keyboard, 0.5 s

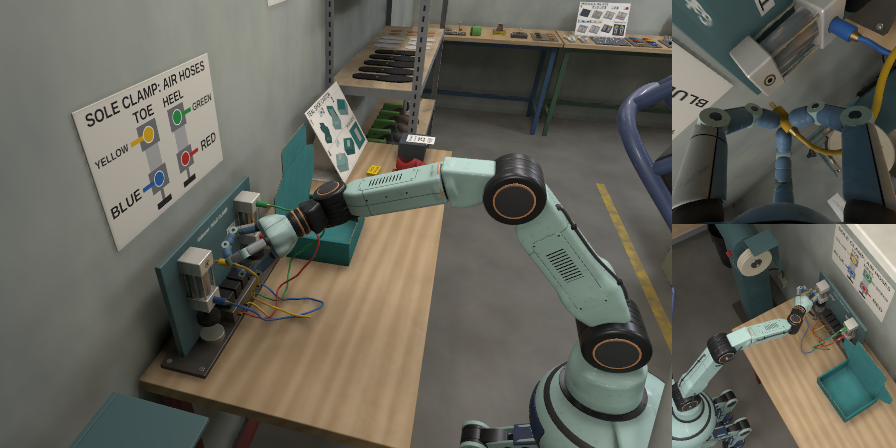R -216 557 697, -86 32 -40, 50 37 -78, 12, tips 0 -13 132, 14 6 132, -12 6 132. Base. Camera 810, 0 55 83, 100 -1 0

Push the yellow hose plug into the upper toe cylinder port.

> a1 f12 w3 k1 e1 x12
